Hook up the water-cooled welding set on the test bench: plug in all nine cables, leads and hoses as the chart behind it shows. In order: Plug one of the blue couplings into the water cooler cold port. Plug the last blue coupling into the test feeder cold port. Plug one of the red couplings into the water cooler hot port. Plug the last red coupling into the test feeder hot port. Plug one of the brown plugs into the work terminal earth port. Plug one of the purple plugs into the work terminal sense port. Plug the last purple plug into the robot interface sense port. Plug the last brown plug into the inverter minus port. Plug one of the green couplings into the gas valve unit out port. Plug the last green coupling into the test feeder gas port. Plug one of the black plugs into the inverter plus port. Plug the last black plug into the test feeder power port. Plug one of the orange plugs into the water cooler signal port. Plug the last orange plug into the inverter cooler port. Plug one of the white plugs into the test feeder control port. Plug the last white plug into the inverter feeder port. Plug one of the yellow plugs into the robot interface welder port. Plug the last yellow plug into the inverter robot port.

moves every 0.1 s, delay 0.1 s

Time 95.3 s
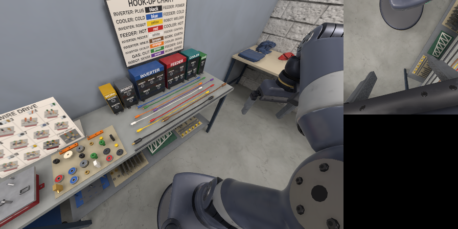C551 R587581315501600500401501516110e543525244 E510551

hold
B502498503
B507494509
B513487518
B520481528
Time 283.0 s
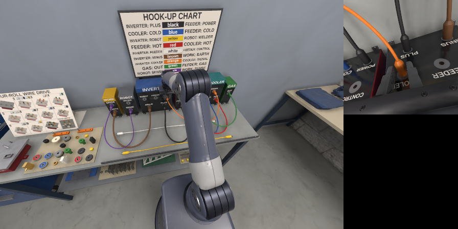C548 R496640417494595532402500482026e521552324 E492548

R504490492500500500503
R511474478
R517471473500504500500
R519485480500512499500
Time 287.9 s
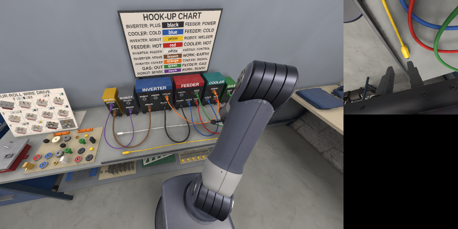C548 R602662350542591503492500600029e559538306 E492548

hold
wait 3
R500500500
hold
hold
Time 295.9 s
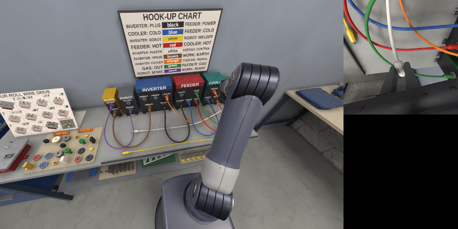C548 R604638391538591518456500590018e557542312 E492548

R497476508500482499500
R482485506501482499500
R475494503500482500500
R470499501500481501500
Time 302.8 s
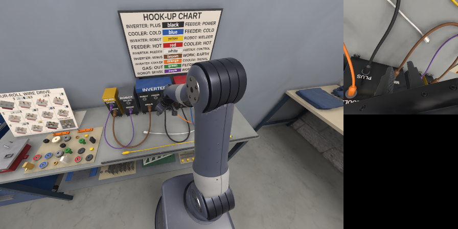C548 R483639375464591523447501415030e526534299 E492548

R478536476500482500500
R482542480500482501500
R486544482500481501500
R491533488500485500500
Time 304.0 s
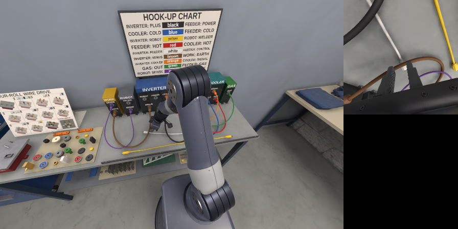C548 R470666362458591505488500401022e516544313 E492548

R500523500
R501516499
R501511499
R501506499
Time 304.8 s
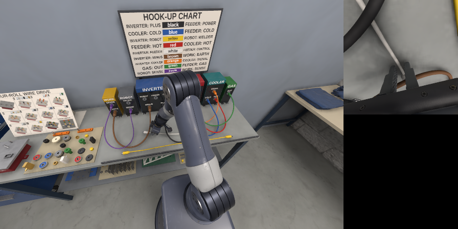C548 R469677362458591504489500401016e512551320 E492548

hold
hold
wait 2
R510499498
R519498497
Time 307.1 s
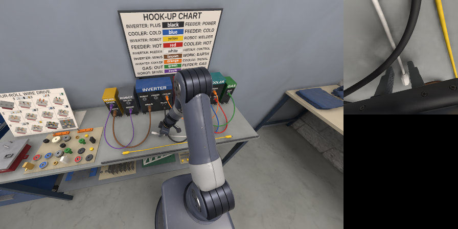C548 R484676360458591504490500401031e521549321 E492548

R482499501500511500500
R479499501500508500500
R483499502
R489500502
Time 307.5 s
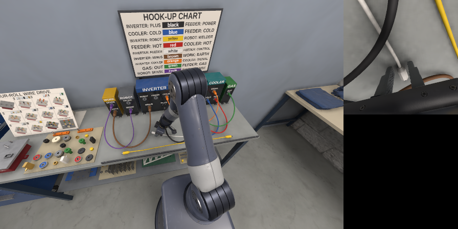C548 R476676361459591508479499402031e517549319 E492548

R494499501
hold
hold
R501500500501500500469
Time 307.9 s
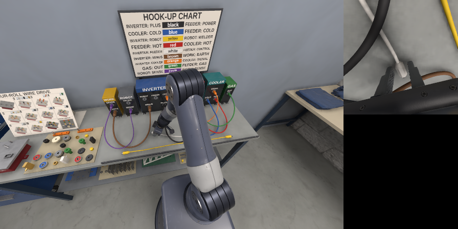C548 R474676362459591508479500402031e515549319 E492548

hold
hold
hold
hold
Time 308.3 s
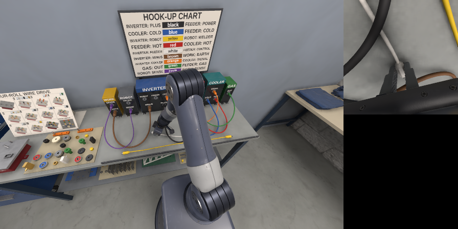C548 R474676362459591509479500402017e515549319 E492548

hold
R508490489499502500500
R515483479499505499500
R523486473499511497500
R528494469498516495500
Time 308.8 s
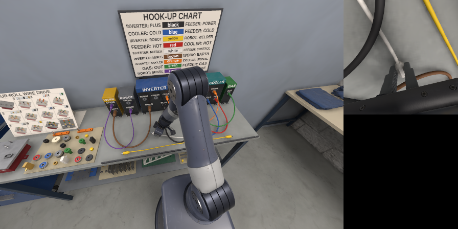C548 R477673357460591510476500403017e517545315 E492548

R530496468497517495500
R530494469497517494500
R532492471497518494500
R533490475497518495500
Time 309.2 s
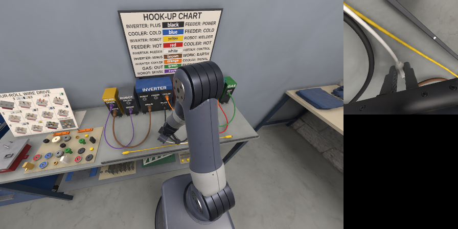C548 R489670344470594515452499412017e521538305 E492548

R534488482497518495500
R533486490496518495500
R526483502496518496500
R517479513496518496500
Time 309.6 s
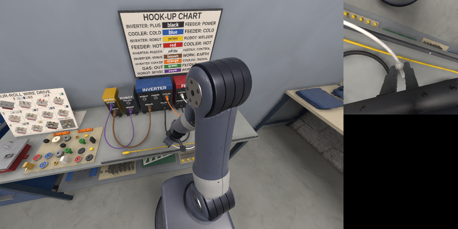C548 R503665336481597517430499428018e527532294 E492548

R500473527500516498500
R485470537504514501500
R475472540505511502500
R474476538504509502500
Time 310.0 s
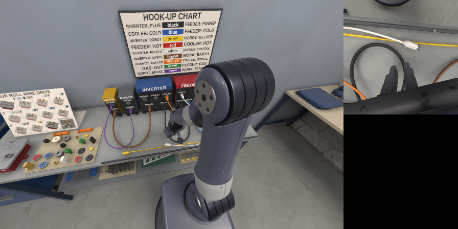C548 R504654347488597521415501447011e530529288 E492548

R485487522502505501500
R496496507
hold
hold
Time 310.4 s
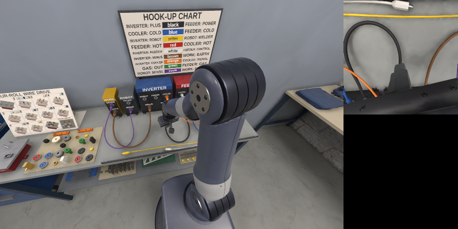C548 R497648357488596525411501455000e528530289 E492548

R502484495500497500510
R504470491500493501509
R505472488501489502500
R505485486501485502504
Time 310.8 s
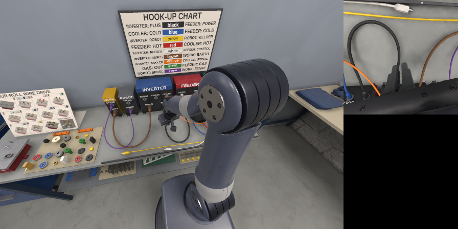C548 R498640354486596525414500448008e531528283 E492548

R505495485501482502500
R506503484501482503504
R505509485501482503500
R504512487501482502503
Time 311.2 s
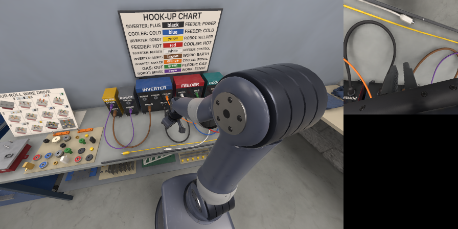C548 R500639348476595521431499428014e535527277 E492548

R504516487501482502500
R505518487501483502503
R505519487502482502500
R505520487501482503503
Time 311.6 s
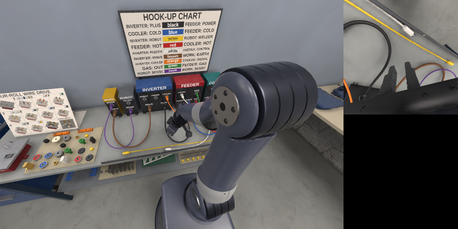C548 R502646342468594515452498412020e535527279 E492548

R505520487501482503500
R505521486501482502503
R505521486502482502500
R505521487502482502503
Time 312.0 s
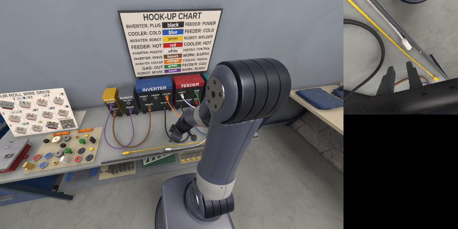C548 R504655336461592507478498403026e535529288 E492548

R505521487501482502500
R504519487501483502500
R502511492501489502500
R501503497
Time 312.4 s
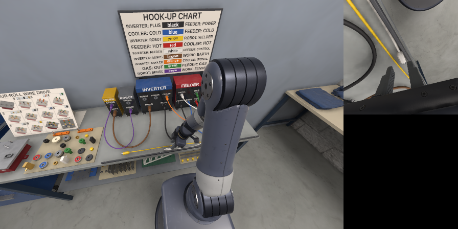C548 R505664331458591499503500400029e535533298 E492548

hold
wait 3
R501500500
R501501501
hold
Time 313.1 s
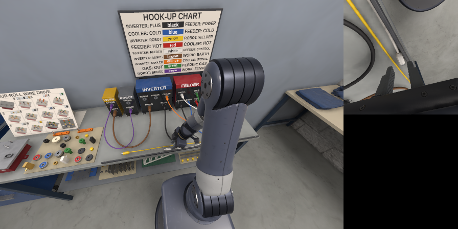C548 R505664331457590498504500400029e535533300 E492548

R500500500
hold
hold
R497501500492500498500
R494503500485499497497
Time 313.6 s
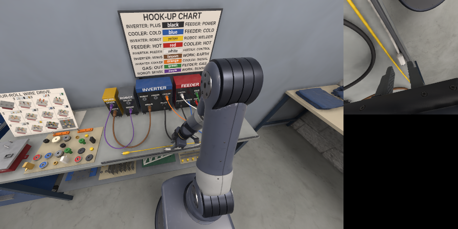C548 R505664331457590498504500400029e535533300 E492548

R493504500482499497500
R493503500482499497500
R495503500483499496500
R496505499484499496500
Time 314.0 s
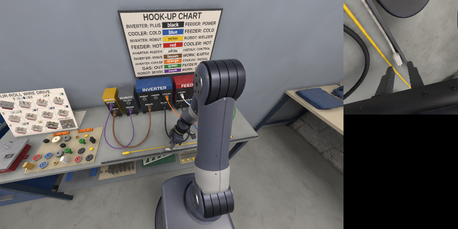C548 R502665331462589475505475403029e531538308 E492548

R496514500489499498500
R497522501495500500500
R499519500
R500511499500500500500
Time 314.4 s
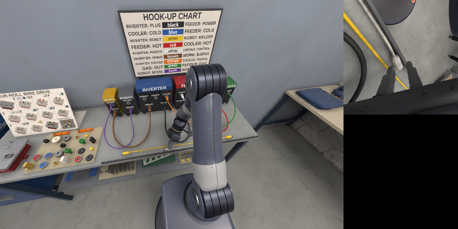C548 R501671332466585460504459409026e528546319 E492548

R500505500
R500502501
R501500503501500500500
R501500505502500500500
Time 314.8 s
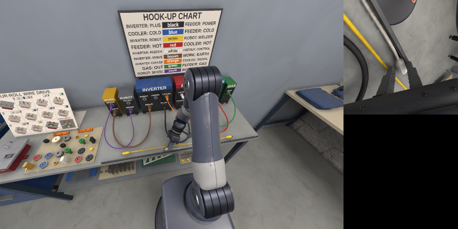C548 R500675332466585460504459409026e527548322 E492548

R500500506502500500500
R500500505504500500500
R500502505510500501500
R500503504516500501500
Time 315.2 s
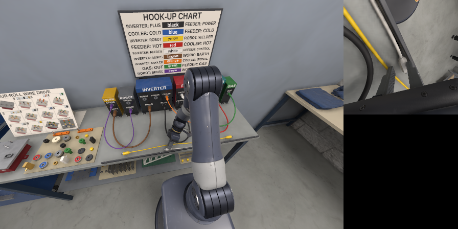C548 R500675334466586463504462408027e528548321 E492548

R500505503518500500500
R500507501518500500500
R500509499517500500500
R501511498516500500473
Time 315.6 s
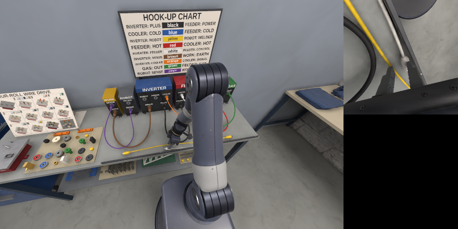C548 R500674336464592484505484401027e528542315 E492548

R501512499511500499500
R501512501
hold
hold
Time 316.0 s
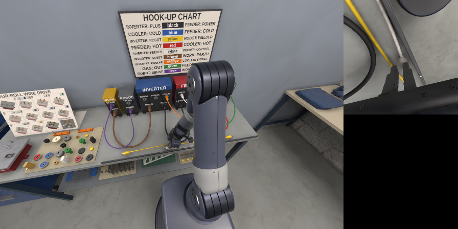C548 R501673335464593496505498400008e528540311 E492548

hold
hold
hold
R498512500
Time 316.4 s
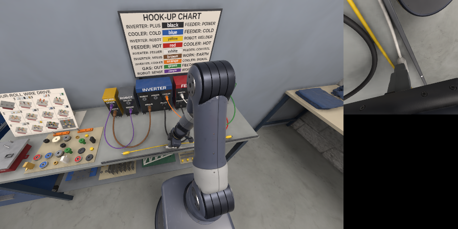C548 R501673336464593497504499400000e528539311 E492548

R498504500
R497495500501500500527
R498487500
R500484500
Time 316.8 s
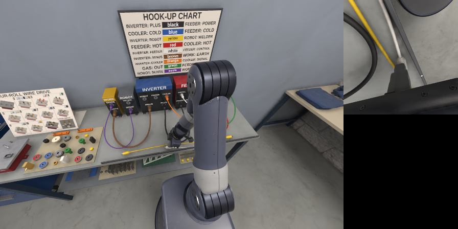C548 R500672335464593498504499400001e528539309 E492548

R501490500
hold
hold
hold
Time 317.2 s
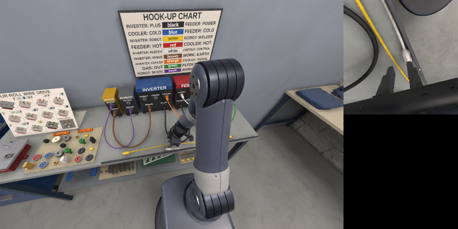C548 R500668336464593498504500400027e529536304 E492548

R500500496492499500500
R500501494484499500500
R501503493481499499497
R502504493482499499500
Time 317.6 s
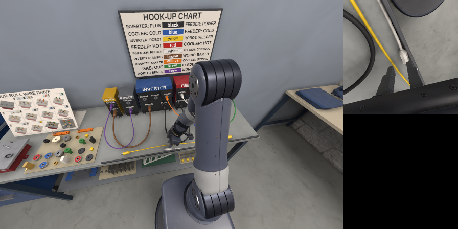C548 R500668334465593487505488401027e529538308 E492548

R502508494485499499500
R501512496488499500500
R500513497
R500511498498500500500
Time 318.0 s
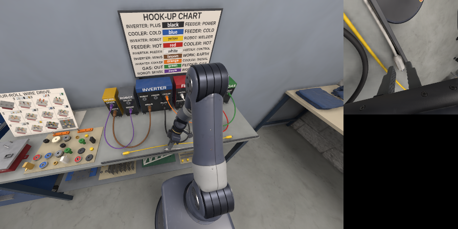C548 R501672332466588465506465406024e528544317 E492548

R501506499
hold
R501500500501500500500
R501500500501500500489
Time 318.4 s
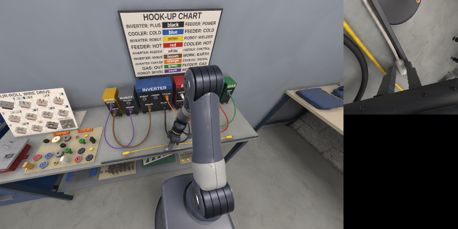C548 R501675332466587464506463407024e528547320 E492548

hold
hold
hold
R500500500
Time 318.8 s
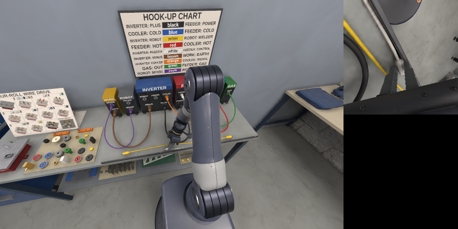C548 R501675332466587464506464407017e528547320 E492548

R500499502
R500499505
R500500507
R500500508
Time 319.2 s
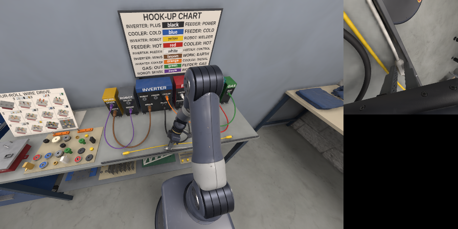C548 R501675333466587464506464407017e528547320 E492548

R500500507
R500500505
hold
R501500500500500500510
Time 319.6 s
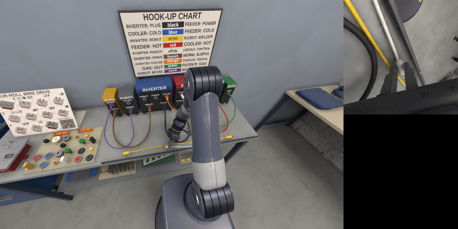C548 R500675336466587464506464407017e528548322 E492548

R501500499500500500508
hold
hold
hold
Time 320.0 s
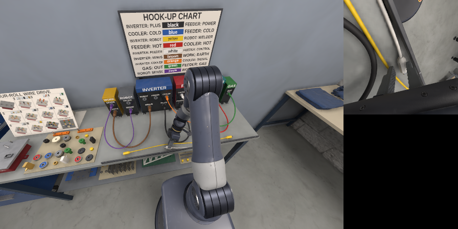C548 R500675336466587464506464407025e528548322 E492548

hold
R500503499508500500500
R500504499515500501500
R500504499517500501500
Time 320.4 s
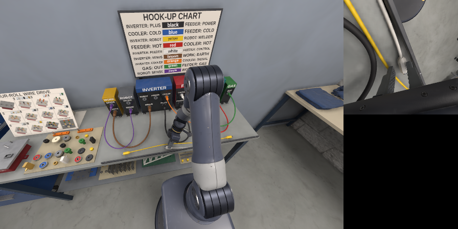C548 R500675336466589470506471405026e528547320 E492548

R501505499517500501500
R501504498517500501500
R501504499515500500500
R501503500509500500500
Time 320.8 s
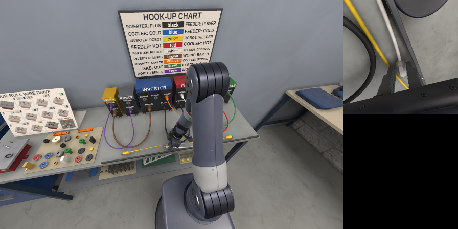C548 R500676335464593493507495400025e528542314 E492548

R501502500
hold
hold
R501501500500500499476
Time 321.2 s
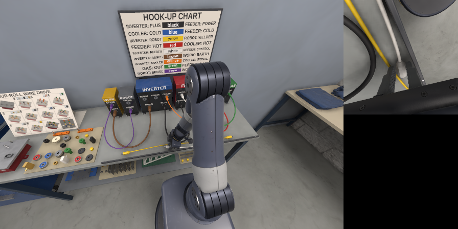C548 R500676335464593498507500400024e528541313 E492548

hold
hold
hold
hold
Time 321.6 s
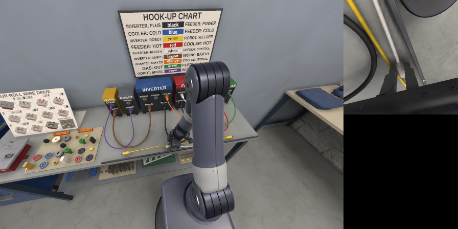C548 R500676336464593498507501400018e527541313 E492548

hold
R500485500
R499470503499501500500
R497465510500507500500
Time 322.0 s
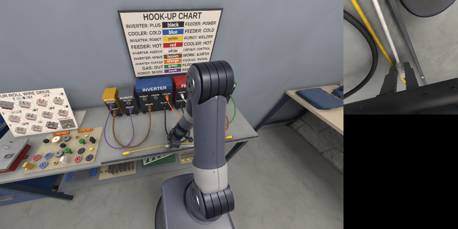C548 R500672336465593498507500400018e528540310 E492548

R494467518500513500500
R491467525500516501500
R489467530500517500500
R490474529500518500500
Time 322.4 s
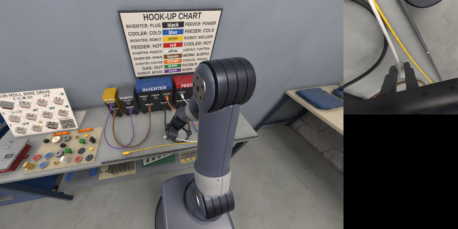C548 R497657345465593505487500401018e530533298 E492548

R491481524500518500500
R491484524500518500500
R490485525500518500500
R489486526500518501500
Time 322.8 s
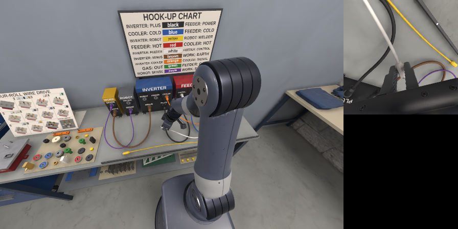C548 R493649356468594514461500408018e529532294 E492548

R490486526501518501500
R490488525501518500500
R490489525500518500500
R490491525500518500500
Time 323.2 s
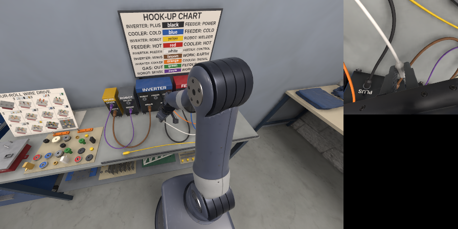C548 R488643368472593523437500422018e527532295 E492548

R491493524500518500500
R492495523500518500500
R493496522500518500500
R493497521500518500500
